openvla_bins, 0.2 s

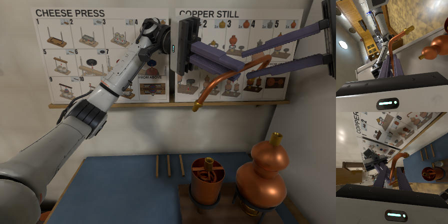R 179 -104 328, -78 14 61, 34 91 23, 35. L 134 -84 307, 68 55 -49, 0 67 74, 11. Base. Head 37 26. Camera 1389, 0 -90 -44

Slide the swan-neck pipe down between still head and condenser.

127 128 129 128 127 129 1 128 128 128 128 128 128 0 128 128 128 128 128
